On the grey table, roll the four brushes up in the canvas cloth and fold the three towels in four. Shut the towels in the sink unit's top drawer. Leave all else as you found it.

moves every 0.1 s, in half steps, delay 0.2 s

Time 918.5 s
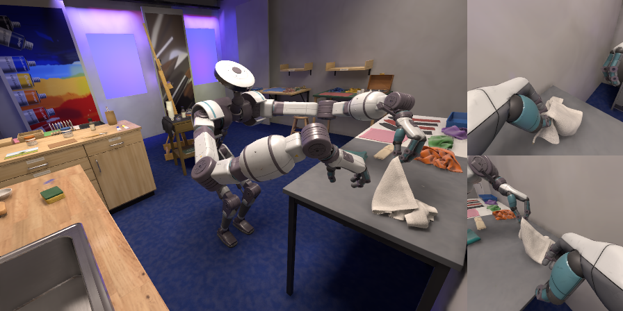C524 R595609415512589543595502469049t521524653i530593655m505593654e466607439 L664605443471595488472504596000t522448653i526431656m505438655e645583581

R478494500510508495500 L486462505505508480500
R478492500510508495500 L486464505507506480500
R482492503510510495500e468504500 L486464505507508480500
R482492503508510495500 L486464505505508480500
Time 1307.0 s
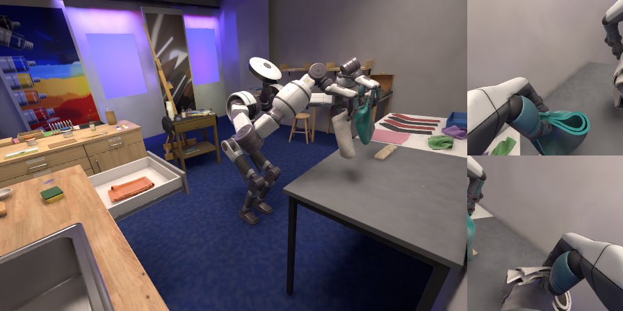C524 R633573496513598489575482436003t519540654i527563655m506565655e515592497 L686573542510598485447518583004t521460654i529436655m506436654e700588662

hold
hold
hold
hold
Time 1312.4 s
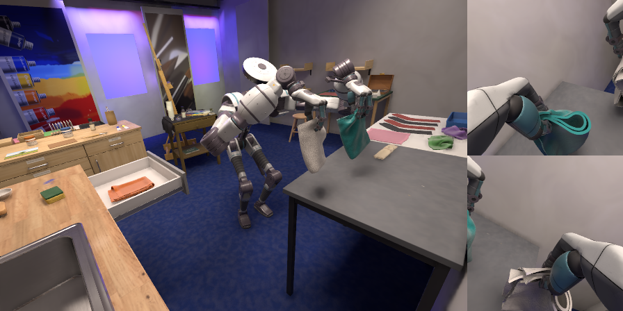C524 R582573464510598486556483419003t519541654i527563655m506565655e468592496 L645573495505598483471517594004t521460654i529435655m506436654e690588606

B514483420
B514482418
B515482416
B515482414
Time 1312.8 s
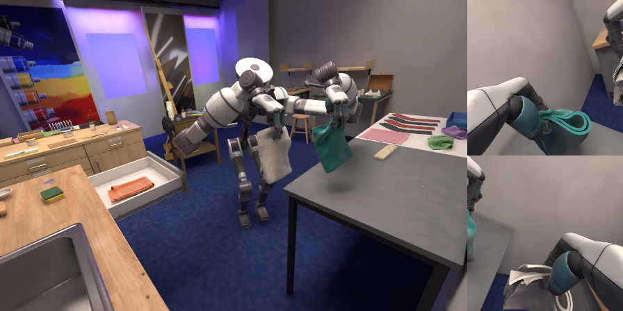C524 R528573447506598484534483408003t518541654i527563655m506565655e420592508 L596573461501598483495517598004t522460654i529435656m506436654e664588553

B515481412
B515481412
B516481412
B516481412
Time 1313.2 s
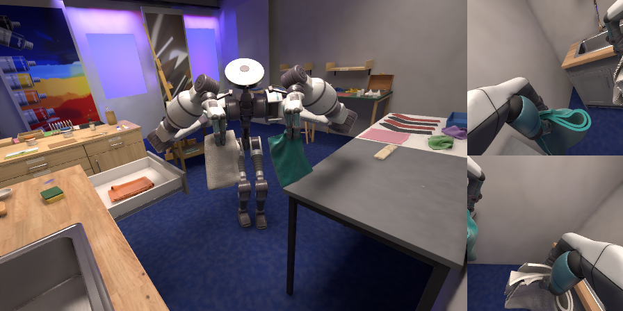C524 R478573444502598483513483402003t518541654i527563655m506565655e390592524 L548573443497598483516517597004t522460654i529435656m506436654e638587522

Ri501479491 L500498502 B515481413
B515481415
B515482417
B514483419
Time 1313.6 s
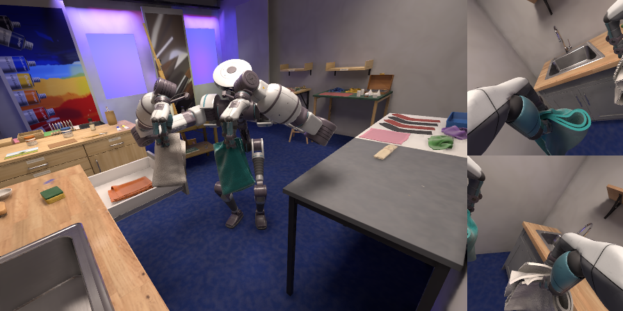C524 R420573454498598483488483402002t517541654i528563655m506565655e356592554 L487573435493599484540517590004t522460654i529435656m506436654e595587489

B513484423
Ri499480491 B513484427
B512485432
B512486436
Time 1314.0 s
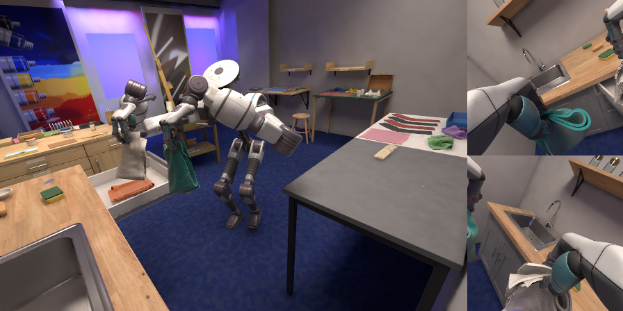C524 R370573476494598484465483408002t517541654i530562655m506565655e332592588 L432573442490599486560517578004t522460654i529435656m506436654e549587469

B511488441
B510489446
B508490453
B507491459
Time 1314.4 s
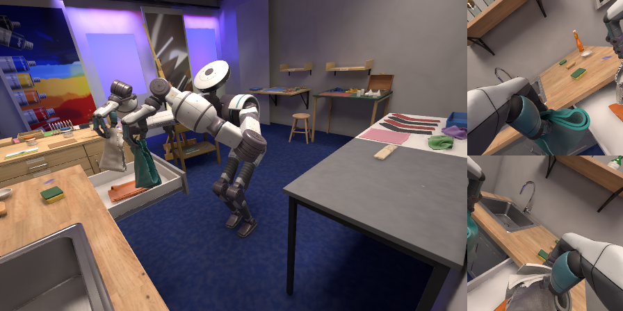C524 R335573502491598485449482416002t517541654i529561654m506565655e319592619 L389573457487598488574517565004t522460654i529435656m506437654e510587461

B506493465
B506495472
B504496479
B503497486
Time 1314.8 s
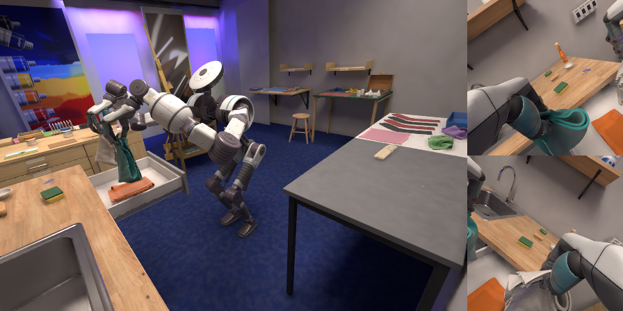C524 R314573524489598486438482424002t516541654i529561654m506565655e313592644 L361573473486598490582517555004t522460654i529435656m506437654e479587460

hold
hold
hold
hold
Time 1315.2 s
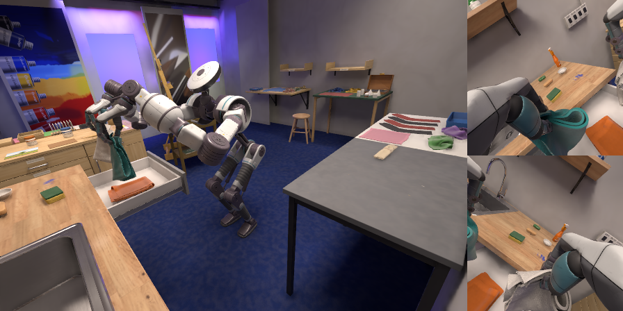C524 R309573530489598487435482426002t516541654i529561654m506565655e312592648 L354573477485598490584517552003t522460654i529435656m506437654e474587460

hold
hold
hold
hold
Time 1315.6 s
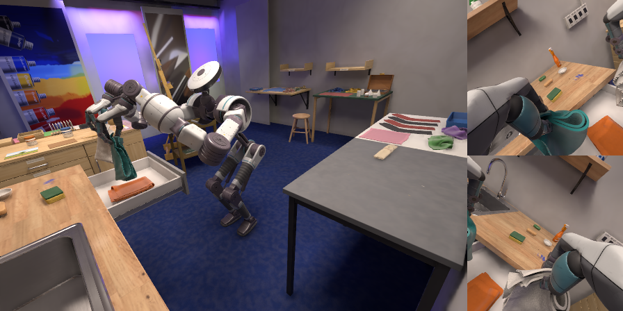C524 R309573529488598487435482426002t516541654i529561654m506565655e312592648 L355573477485598491584518552003t522460654i529435656m506437654e474588460

hold
hold
hold
hold
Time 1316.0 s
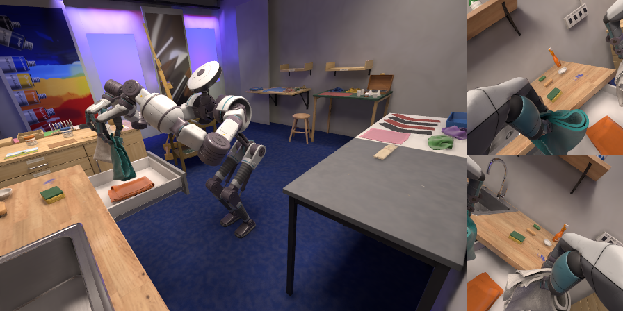C524 R309573529488598487435482426002t516541654i529561654m506565655e312592648 L355573477485598491584518552003t522460654i529435656m506437654e474588460

hold
hold
hold
hold
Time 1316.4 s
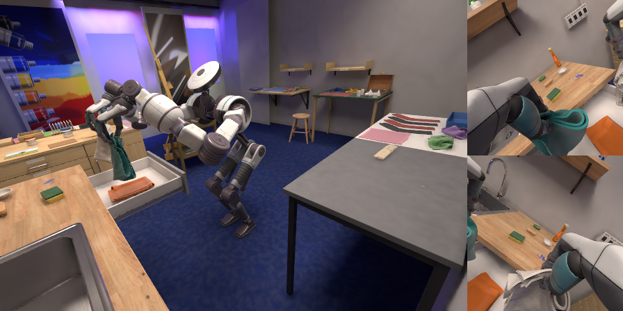C524 R309573530488598487435482426002t516541654i529561654m506565655e312592648 L355573477485598491584518552003t522460654i529435656m506437654e474588460

hold
hold
hold
hold
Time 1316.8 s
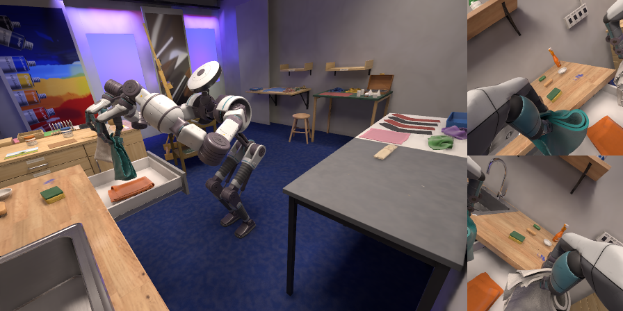C524 R309573530488598487435482426002t516541654i529561654m506565655e312592648 L355573477485598491584518552003t522460654i529435656m506437654e474588460

hold
hold
hold
hold
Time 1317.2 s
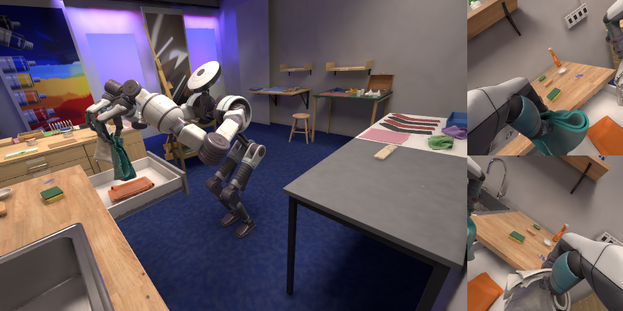C524 R309573530488598487435482426002t516541654i529561654m506565655e312592648 L355573477485598491584518552003t522460654i529435656m506437654e474588460

hold
hold
hold
hold
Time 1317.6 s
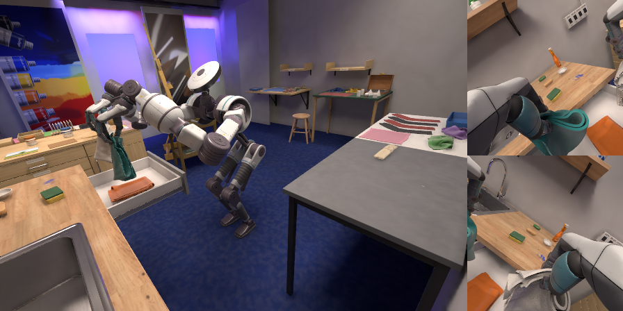C524 R309573530488598487435482426002t516541654i529561654m506565655e312592648 L355573477485598491584518552003t522460654i529435656m506437654e474588460

hold
hold
hold
R496514494500506500500 L508500495500504500500
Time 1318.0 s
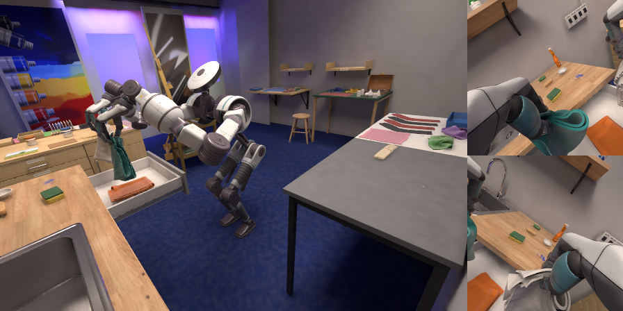C524 R309573530488598487435482426002t516541654i529561654m506565655e312592648 L355573477485598491584518552003t522460654i529435656m506437654e474588460

R491528485500514500500 L515500487500508502500
R489536481500518500500 L519500483500512502500
R489532481500518502500 L519500483500512502500
R489534481498516502500 L519500485500512502500
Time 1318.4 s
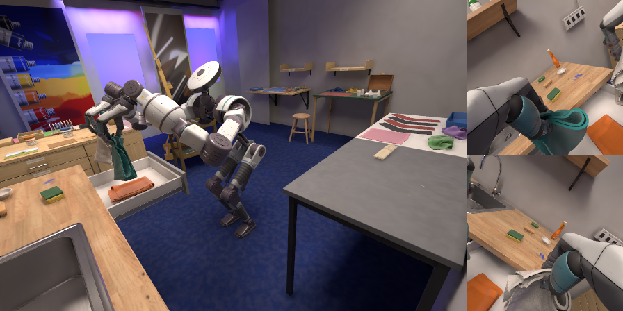C524 R308577528488598487431482430002t516541654i529561654m506565655e312593647 L357573475484598491585518549003t522460654i529435656m506437654e477588460

R487534483498516502500 L517498485500510502500
R487534483500518500500 L517498485500510500500
R489534481500518500500 L517500485500510500500
R487534479500516502500 L519500485500512502500
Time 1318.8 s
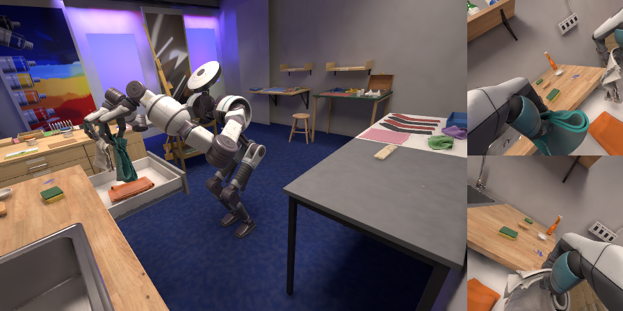C524 R305585524485598489422481441002t516541654i529561654m506565655e313597643 L361573472482598492589519541003t523459654i529435656m506437654e484590459

R486534477498514504500e503508486 L519500485500512502500
R484534477498512504500 L519498485500512502500
R483532479498512504500 L517500485500510502500
R484534477500512502500m501488494 L511500491
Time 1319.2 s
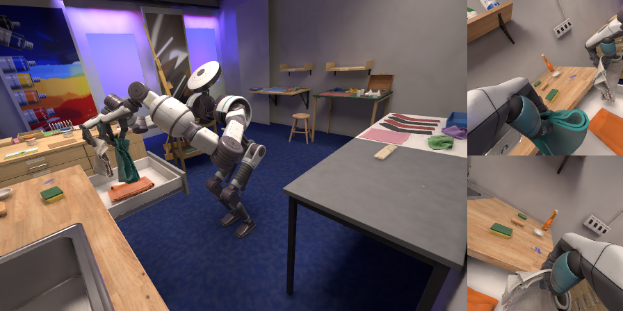C524 R302592519483598489416480449002t516541654i529561654m506565655e314599639 L365573468481598493592520533003t523459654i529434656m506437654e489592458

R486534477500512502500
R485530481500510502500
R485524485498506502500
R485518485498504502500
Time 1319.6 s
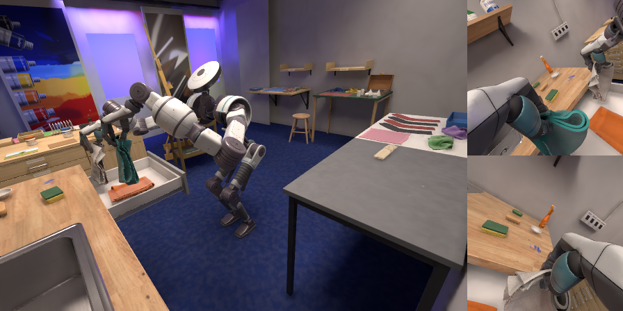C524 R299598515481598490413478456002t516541654i529561654m507565655e315601636 L366573467480598494593521531003t523459654i529434656m506437654e491593458

R487518485
R489520485500502500500
R487520487500504500500
R490512493
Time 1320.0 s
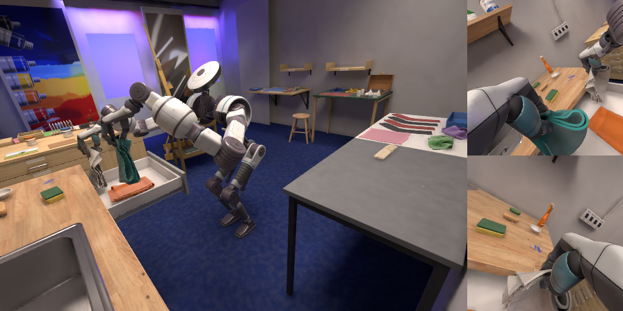C524 R296602512480597490412477458002t516541654i529561654m507565655e316603634 L366573467480598494593521531003t523459654i529434656m506437654e491593458

hold
hold
hold
hold
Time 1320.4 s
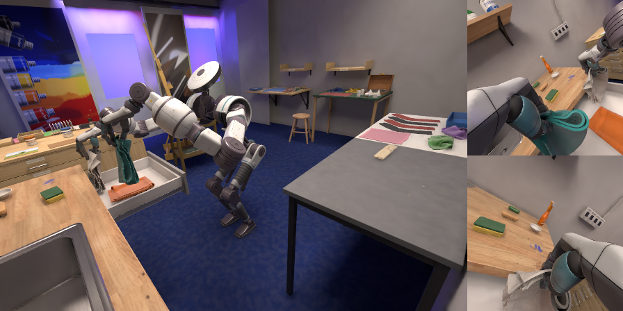C524 R294604511480597490411477460002t516541654i529561654m507565655e316605632 L366573467480598494593521531003t523459654i529434656m506437654e491593458

hold
R500500498
R502500498 L502500498
R502500498
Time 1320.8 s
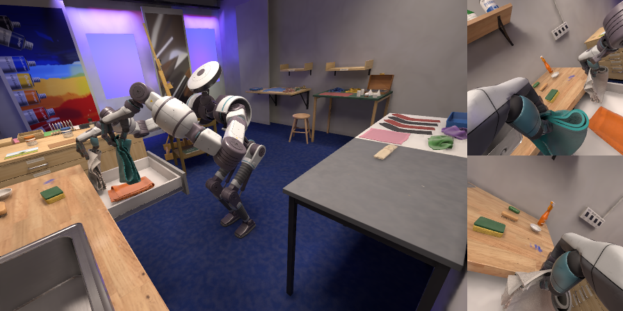C524 R294604511480597490411477460002t516541654i529561654m507565655e316605632 L366573467480598494593521531003t523459654i529434656m506437654e491593458

hold
hold
hold
hold
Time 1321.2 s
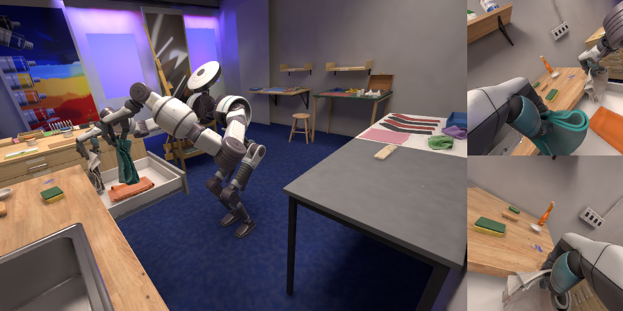C524 R295605510479597490411477460002t516541654i529561654m507565655e316605632 L366573467480598494593521531003t523459654i529434656m506437654e492593458

hold
hold
hold
hold
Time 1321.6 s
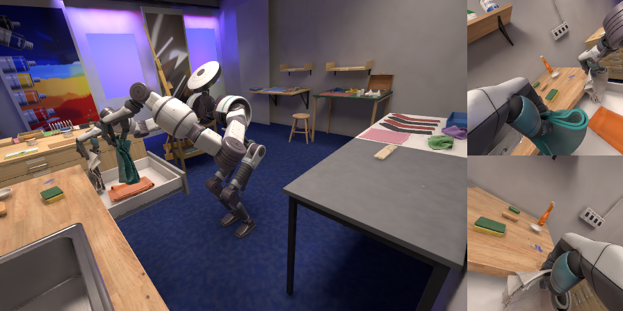C524 R294605510480597490411477460002t516541654i529561654m507565655e316605632 L366573467480598494593521531003t523459654i529434656m506437654e492593458

hold
hold
hold
hold
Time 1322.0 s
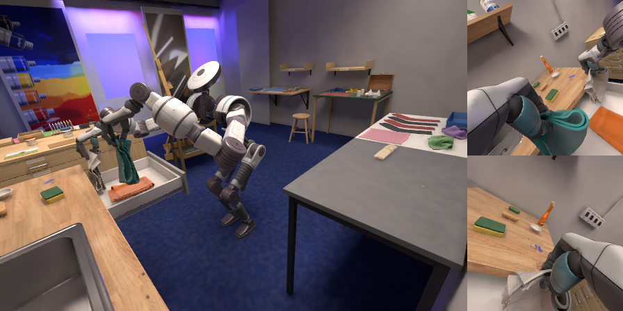C524 R294605510480597490411477460002t516541654i529561654m507565655e316605632 L366573467480598494593521531003t523459654i529434656m506437654e492593458

hold
hold
hold
hold
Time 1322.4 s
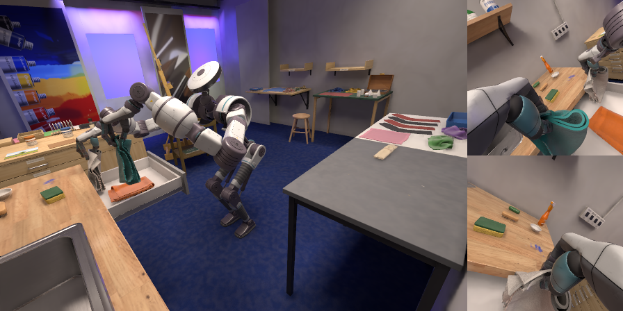C524 R294605510480597490411477460002t516541654i529561654m507565655e316605632 L366573467480598494593521531003t523459654i529434656m506437654e492593458

hold
hold
hold
hold
hold
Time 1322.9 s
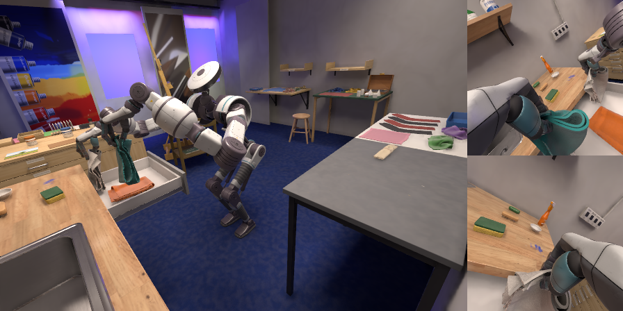C524 R294605510480597490411477460002t516541654i529561654m507565655e316605632 L366573467480598494593521531003t523459654i529434656m506437654e492593458

hold
hold
hold
hold
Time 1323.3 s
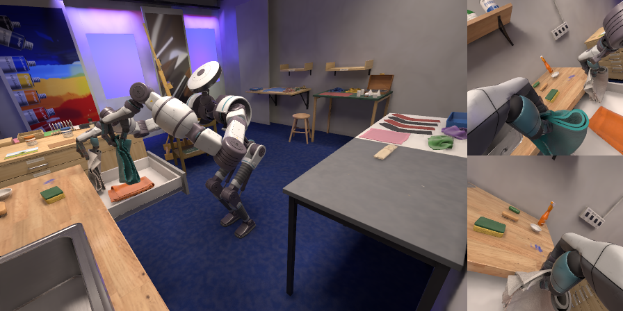C524 R294605510480597490411477460002t516541654i529561654m507565655e316605632 L366573467480598494593521531003t523459654i529434656m506437654e492593458

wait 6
R496508502
R492518501e499504508
R490526501e499506512
R494524504
R501522508500496500500
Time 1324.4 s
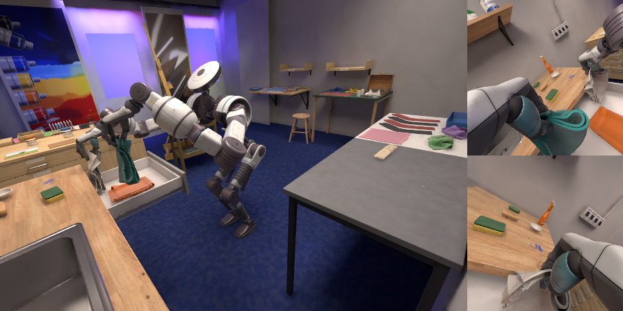C524 R294606510480597490411477460002t516541654i529561654m507565655e316605633 L366573467480598494593521531003t523459654i529434656m506437654e492593458

R511518513498492502500
R519518517498490502500
R522518522498488502500
R524520524498488502500
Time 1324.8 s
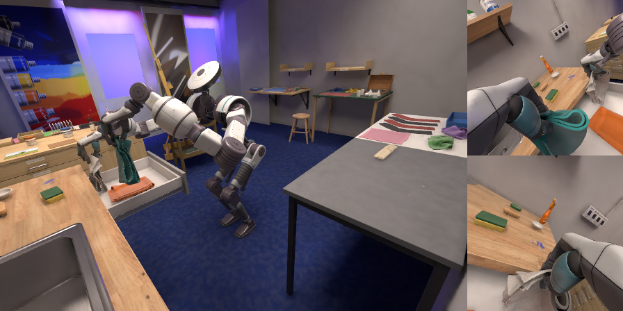C524 R294611512479597490413477457002t516541654i529561654m507565655e316608637 L366573467480598494593521531003t523459654i529434656m506437654e492593458

R528522526500490502500
R528522526500490502500
R528524526498490502500e499510544
R528526528498490502500
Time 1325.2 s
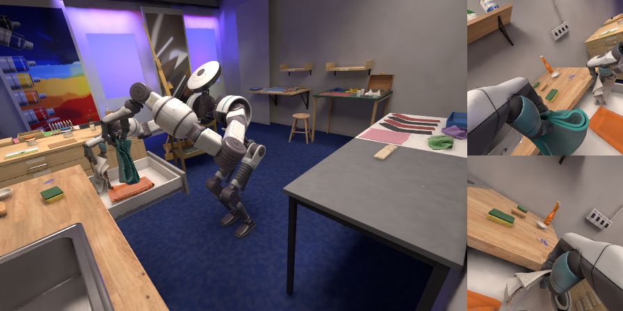C524 R300616517478597486417474450002t516541654i529561654m507565655e316612646 L366573467480598494593521531003t523459654i529434656m506437654e492593458

R530526528498490502500
R530526528500490502500
R530526528498490502500
R530528528498490502500 L500500500
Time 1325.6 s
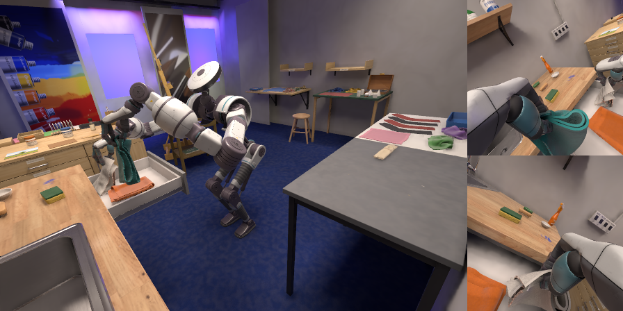C524 R306621523478596483422472445002t516541654i529561654m507565655e316615656 L366573467480598494593521531003t523459654i529434656m506437654e491593458

R530530528498488502500
R532534530500488502500e507508547
R530532528500490502500e505504544
R521520518
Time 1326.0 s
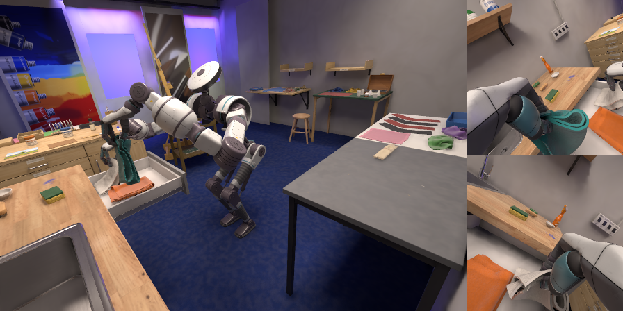C524 R312627528477595480427470439002t516541654i529561654m507565655e318618665 L366573467480598494593521531003t523459654i529434656m506437654e491593458

hold
R500500500
hold
hold
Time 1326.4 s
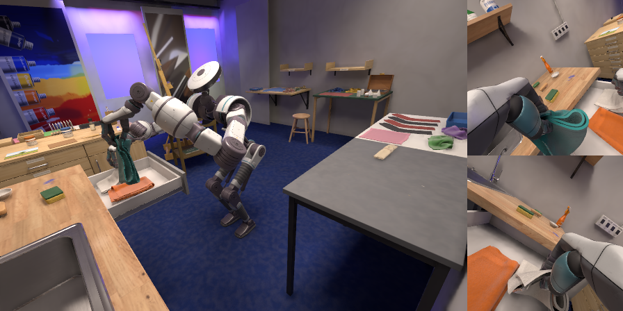C524 R315631532477595479429469437002t516541654i529561654m507565655e318619669 L366573467480598494593521531003t523459654i529434656m506437654e491593458

hold
hold
hold
hold
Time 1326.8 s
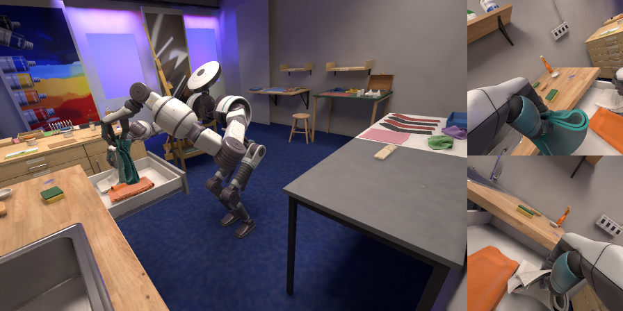C524 R315631532477595480429469437002t516541654i529561654m507565655e318619669 L366573467480598494593521531003t523459654i529434656m506437654e491593458

hold
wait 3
R511514511498496502500
R522528524498494502500
R528538530496494504500
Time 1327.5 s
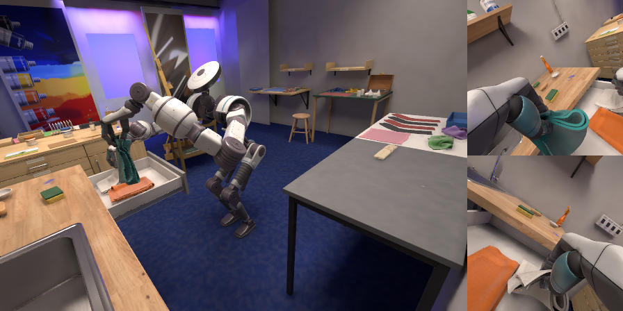C524 R315631532477595480429469437002t516541654i529561654m507565655e318619668 L366573467480598494593521531003t522459654i529434656m506437654e491593458

R528536528496496504500
R528536526496494504500
R524534524498494504500
R522534524498494504500e511504537
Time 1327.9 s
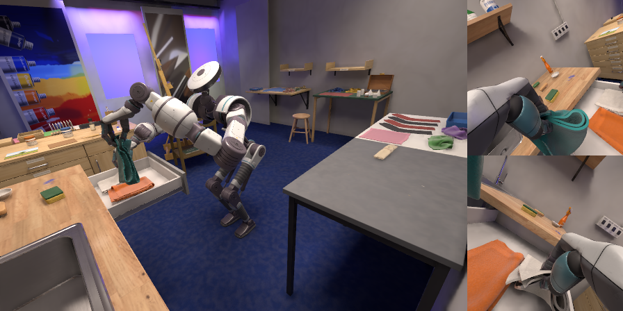C524 R321639537476594476432466435002t517541654i529562655m507565655e321623678 L366573467480598494593521531003t522459654i529434656m506437654e491593458

R524532524498496502500
R520532522498498502500
R521532520
R517530517
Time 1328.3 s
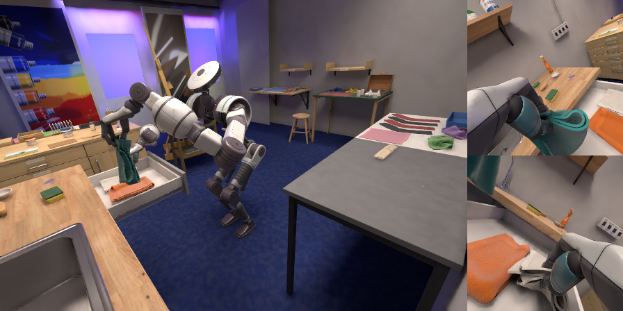C524 R325645541474593474435463433002t517541654i529562655m507565655e323624684 L366573467480598494593521531003t522459654i529434656m506437654e492593458

R515524515
R513520513
R509514511
R506508506
